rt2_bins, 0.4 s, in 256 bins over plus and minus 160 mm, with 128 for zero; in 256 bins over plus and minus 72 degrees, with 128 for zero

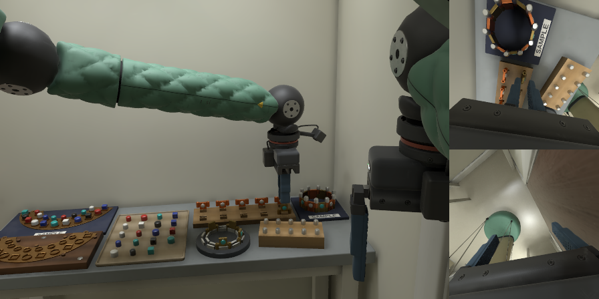R 354 -413 1018, 0 0 -100, 0 -100 0, 110. L 823 -219 879, 0 0 -100, -95 -30 0, 16. Base. Camera -13 -324 1256, 92 26 -30, 26 -96 -6

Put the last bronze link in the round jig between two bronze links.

0 128 128 128 128 128 128 0 129 128 127 128 128 128 219 128 128 128
